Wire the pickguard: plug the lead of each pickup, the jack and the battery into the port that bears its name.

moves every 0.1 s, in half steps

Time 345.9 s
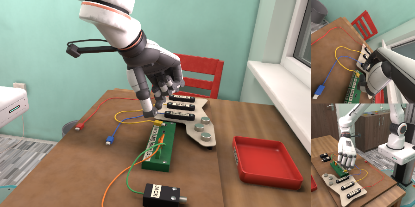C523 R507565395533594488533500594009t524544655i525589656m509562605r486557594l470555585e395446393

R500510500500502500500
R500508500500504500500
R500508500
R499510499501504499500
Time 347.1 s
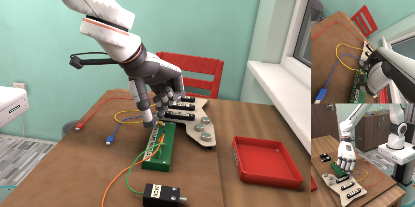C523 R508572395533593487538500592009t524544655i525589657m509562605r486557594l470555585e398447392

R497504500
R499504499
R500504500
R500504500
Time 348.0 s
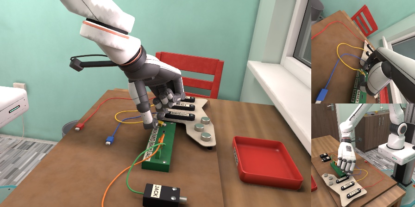C523 R508573395533593487538500592009t524544655i525589657m509562605r486557594l470555585e399447392

hold
Rt501501500
hold
hold
R499496499
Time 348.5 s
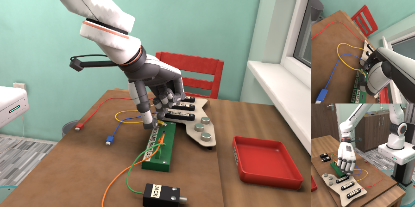C523 R508573395533593487538500592009t524545655i525589657m509562605r486557594l470555585e399447392

hold
Rt500499500
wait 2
Rt500503500i500497500
Rt500505500i501495500
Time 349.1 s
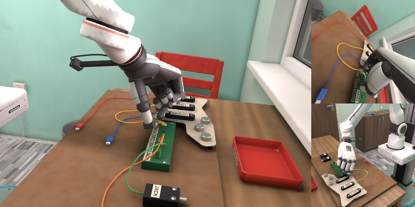C523 R508573395533593487538500592007t525546655i525588657m509562605r486557594l470555585e399447392

hold
Rt500503500i501495500
Rt500502500i500495500
Rt500502500i500495500
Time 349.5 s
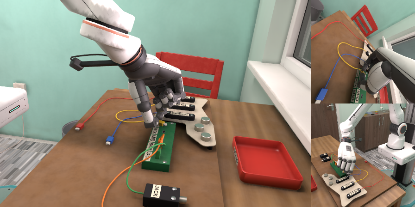C523 R508573395533593487538500592001t525550655i526582657m509562605r486557594l470555585e399447392

Rt500499500i499500500
Rt500502498i500498498m500500499r500500499l500500499
Rt501505497i501495497m500500496r500500496l501500496
Rt501507496i502492496m500499495
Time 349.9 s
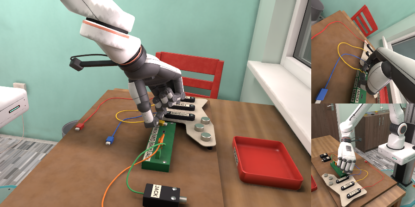C523 R508573395533593487538500592000t525550654i526580656m509562603r486557591l470556583e399447392

Rm500500495r500500496l501501496
Rt501508497m500500495r500500496l501501496
Rm500500495r500500496
Rm500500496r500501496l501501497
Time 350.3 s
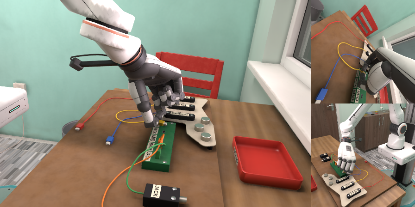C523 R508573395533593487538500592000t525550654i527580656m509561596r486557587l470557578e399447392

Rm500500496r500501496l500501497
Rm499499501
Rm499500503l500500498
hold
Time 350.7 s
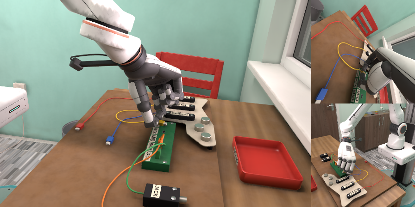C523 R508573395533593487538500592000t525551654i527580656m508561597r486558583l470557575e399447392

Rm500500504
Rm500500504
hold
Rm500500504
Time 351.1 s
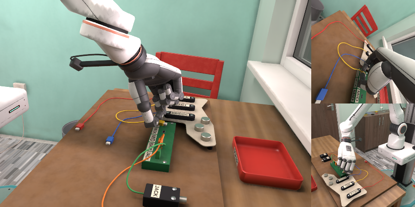C523 R508573395533593487538500592000t525551654i527580656m508561601r486558583l470557575e399447392

hold
hold
hold
R494490500497512500500
R492480497497524500500
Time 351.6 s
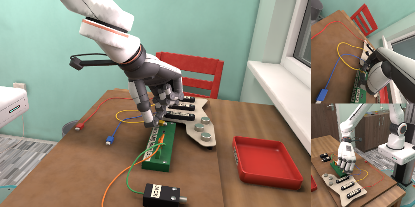C523 R508572395532593485542500591000t525551654i527580656m508561603r486558583l470557575e398447393

R489476494497528500500
R486478491497528500500
R485480490497528500500
R482482487497528500500
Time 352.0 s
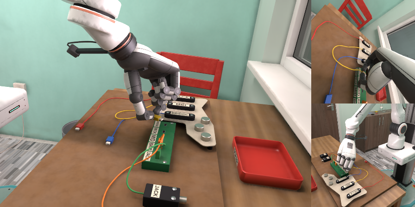C523 R505567393528593477560501580000t525551654i527580656m508561603r486558583l470557575e389443396

R482486484497528500500
R480488483499530499500
R479490481500530497500
R479490479500528497500
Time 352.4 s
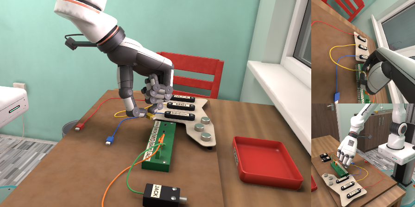C523 R500565389523593471577501564000t525551654i527580656m508561603r486558583l470557575e381441398

R478494477500528497500
R478496477500528497500
R476498476500528497500
R478500474501528496500
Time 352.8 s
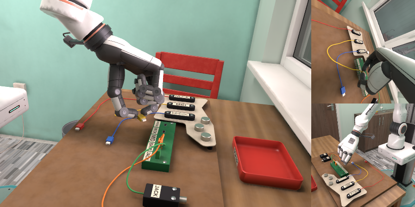C523 R495563383519593468589498546000t525551654i527580656m508561603r486558583l470557575e375440400

R478504474501530496500
R478506474499530496500
R478508474499528496500
R481510474500528497500
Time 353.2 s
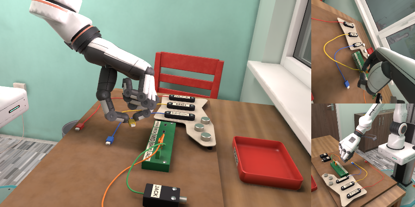C523 R490564378515593466597494525000t525551654i527580656m508561603r486558583l470557575e371439400

R479514473501528496500
R482516473500528494500
R485516476500528494500
R488520476499528496500
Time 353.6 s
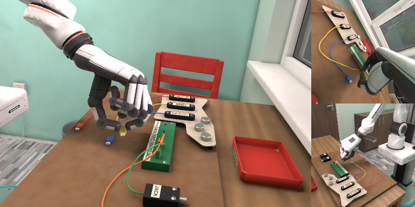C523 R487567372511593465599490503000t525551654i527580656m508561603r486558583l470557575e371439401

R489522477499528496500
R492522480497528494500
R495522483497524494500
R497518489499516496500
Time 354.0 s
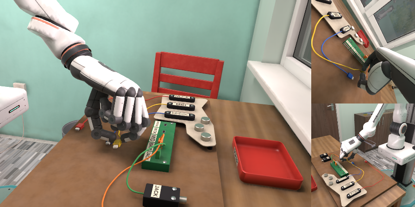C523 R485572367507592463597485482000t525551654i527580656m508561603r486558583l470557575e376440400

R500510494500508497500
hold
hold
hold
R499502499
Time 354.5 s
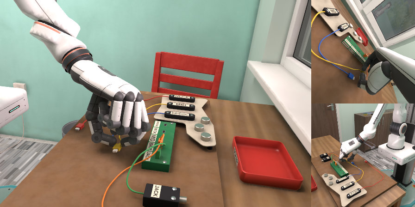C523 R485574367507592462596484479000t525551654i527580656m508561603r486558583l470557575e378440400

R499506499
R497510500
R497510500
R499508499
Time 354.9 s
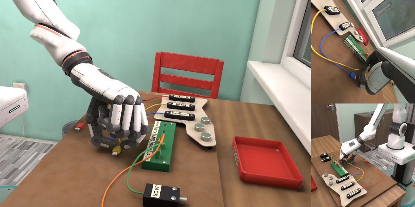C523 R484576367507592462596484479000t525551654i527580656m508561603r486558583l470557575e380440400

R500506500
R500504500
R499504499
R499504499
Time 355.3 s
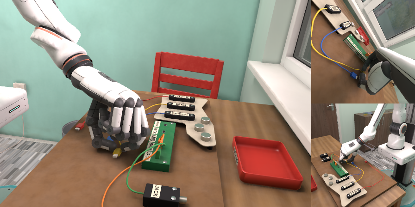C523 R485577367507592462596484479000t525551654i527580656m508561603r486558583l470557575e381441400

R497506500500502500500
R497498500500500500500
hold
hold
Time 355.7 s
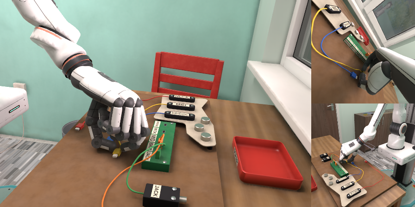C523 R485577367507592462596484479000t524551654i527581656m508561603r486558583l470557575e381441400

R500500500
hold
hold
Rt501504498i501496498m500500501
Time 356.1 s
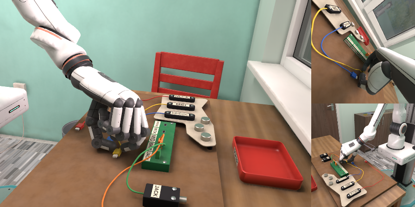C523 R485577367507592462596484479000t524551654i527581656m508561603r486558583l470557575e381441400

R499498499500502500500t500501500i500499500m500500501
Rt500499500i500501500m500500499
Rt500498500i500502500m500500499
Rt500497500i500503500
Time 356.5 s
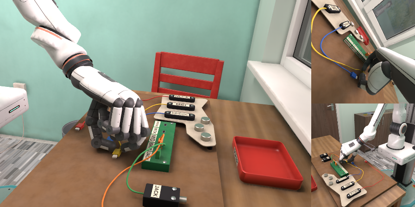C523 R485577367507592462596484478000t524550654i527582656m509561603r486558583l470557575e381441400

Rt500497500i499503500
Rt500495500i499506500m500500501r500499503l500499502
Rm500501502r500499506l500500504
Ri499504500l500499504
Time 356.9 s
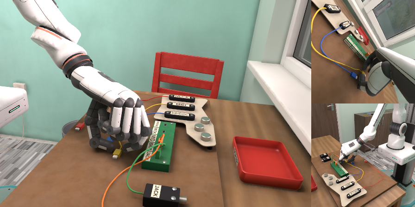C523 R485577367507592462596484478008t524545654i526588656m509561604r486557586l469557577e381441400

hold
Rr500500503l500500502
Rr500500503l500500502
Rl500500502
Rr499500503l500500502
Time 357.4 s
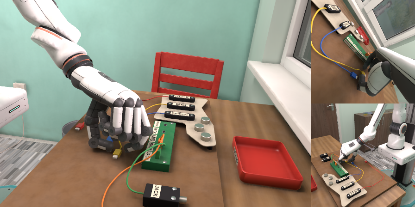C523 R485577367507592462596484478010t524544654i525589656m509561605r486557591l469556581e381441400

Rl501500502
Rl501500502
R499496501
R499492501l500499502
R499486501
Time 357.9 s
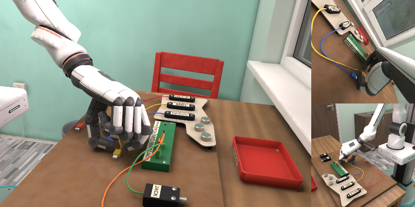C523 R484576367507592462596484478010t524544654i525589656m509561605r486557594l470556584e381441400

R500480503
R501476507l501500500
R501476510
R501482507
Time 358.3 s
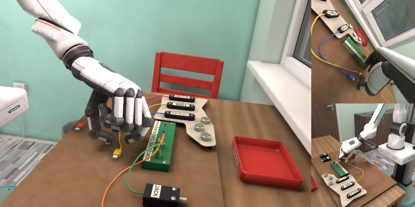C523 R485571368507592462596484478010t524544654i525589656m509562605r486557594l470555585e376440401

R500490503
hold
hold
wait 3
R500500497
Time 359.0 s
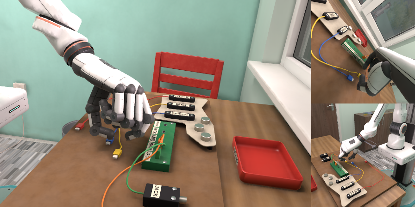C523 R485570369506592462596484478010t524544654i525589656m509562605r486557594l470555584e375440401

hold
hold
hold
R499490501500486503500i500499500
R497480503500472506500t501504499i500497499m500500499r500501498l500500499
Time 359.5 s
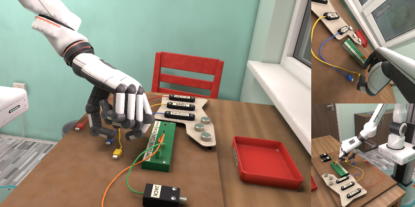C523 R485570369507592462597485482010t524544654i525589656m509561605r486557594l470555584e374440401

R496478504501466507500t501501500i500499500m500500501r500501500l501500500
R496480507501466507500t500504499i500496499m500500498r500501498l500500498
R497482506498466507500t500500501i500500501m500501501r500500501l500500501
R496484504497468508500t500502500i500498499m500501500r500500499l500500499
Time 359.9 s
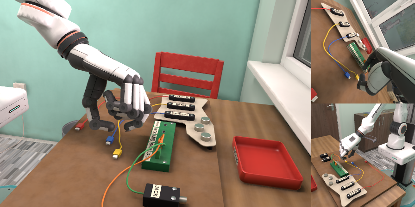C523 R485566370511593464599490505006t525547654i525587656m509561604r486557593l470556583e368439401

R497484506498468510500t500499501i500501500m500500502r500500501l501500501
R500486506500468508500m500500501
R499488504498468507500
R499488504498466507500
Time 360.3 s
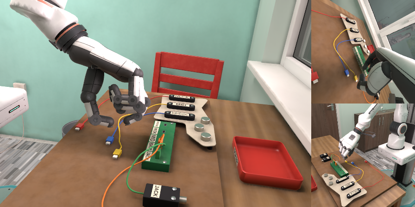C523 R485563371514592465594498533007t524546654i525588656m509562605r486557594l470556584e366439401

R499490504498466507500
R500492503498468507500
R500494503497468508500
R500496503497468508500
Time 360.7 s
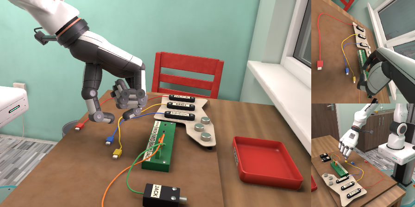C523 R485561372518592466583505556007t524546654i525588656m509562605r486557594l470556584e368439400

R499496504498470510500
R499496504497468511500
R499498501496468510500
R499498501497470508500
